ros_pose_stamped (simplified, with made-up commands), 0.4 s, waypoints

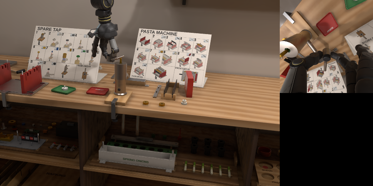R 749 -339 178, 13 -8 -99, 61 79 2, 20, tips 0 -22 175, 30 99 175, 0 21 177, -30 97 176. Camera -794 -851 600, 91 21 -35, 23 -97 3
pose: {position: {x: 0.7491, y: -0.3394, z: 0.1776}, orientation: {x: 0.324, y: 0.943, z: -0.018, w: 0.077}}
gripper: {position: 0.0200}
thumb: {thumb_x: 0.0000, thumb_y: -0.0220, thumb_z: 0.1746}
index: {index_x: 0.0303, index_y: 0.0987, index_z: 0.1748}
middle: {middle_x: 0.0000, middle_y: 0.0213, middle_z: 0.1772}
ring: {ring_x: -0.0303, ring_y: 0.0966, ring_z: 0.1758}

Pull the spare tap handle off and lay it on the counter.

pose: {position: {x: 0.7820, y: -0.3083, z: 0.1042}, orientation: {x: 0.055, y: 0.998, z: 0.009, w: 0.034}}
gripper: {position: 0.0055}
thumb: {thumb_x: 0.0000, thumb_y: 0.0094, thumb_z: 0.1589}
index: {index_x: 0.0303, index_y: 0.0968, index_z: 0.1758}
middle: {middle_x: 0.0000, middle_y: -0.0267, middle_z: 0.1492}
ring: {ring_x: -0.0303, ring_y: 0.0953, ring_z: 0.1765}
